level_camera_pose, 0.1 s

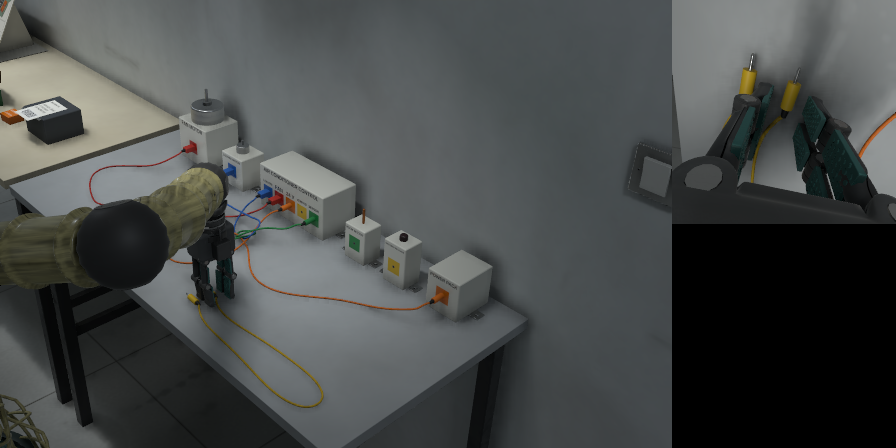R -220 983 1331, 3 100 -4, 77 1 64, 33. Base. Camera 1005, 1 53 85, 100 -2 0
R445746583503600496577501564033 B500500500

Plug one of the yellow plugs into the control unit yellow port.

R445747583503600496577501564033
